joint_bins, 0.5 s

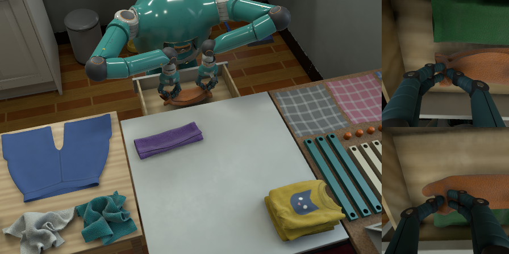R joints 119 60 -83 141 89 -81 17, 325 -99 758, -1 -1 -100, 0 100 -1, 5, tips 0 -11 144, 12 11 146, -12 12 146. L joints 142 55 -107 139 -87 61 19, 324 80 760, -1 0 -100, 0 -100 0, 2, tips 0 10 144, 12 -9 145, -12 -9 145. Torso joints 308. Base. Camera 1442 -349 1993, -58 19 -79, 28 96 2

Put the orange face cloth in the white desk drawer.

125 127 126 128 123 129 128 0 128 128 128 128 128 128 128 128 128 125 127 126 128 123 127 130 0 128 128 128 128 128 128 128 128 128 128 128 128 128
